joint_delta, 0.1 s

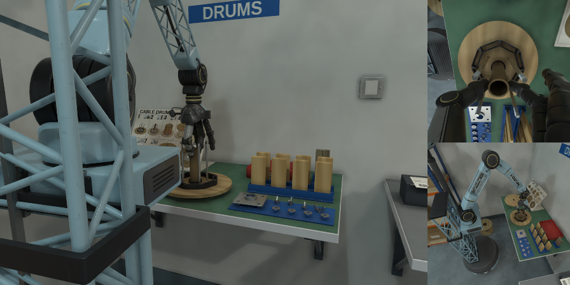R joints -16 34 -15 111 14 36 -2, 677 45 972, 1 0 -100, 100 -10 1, 34, tips 0 -30 175, 30 95 177, 0 27 178, -30 95 176. Torso joints 564. Base. Camera -392 -372 1231, 93 30 -20, 30 -95 -1

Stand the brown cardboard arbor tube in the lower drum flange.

R501504502501501495499485t500509497i500500500m500485495r500500500 B500500500
